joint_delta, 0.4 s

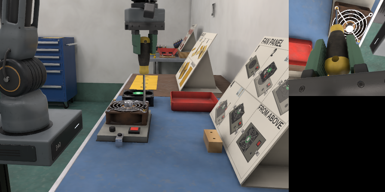R joints 7 2 100 1 78 61, 441 -47 232, 0 1 -100, -93 -37 0, 31. Torso joints 399. Base. Camera 503 -768 288, -8 97 -25, 100 9 1

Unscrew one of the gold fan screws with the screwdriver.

R500507498500502381490 B500500500
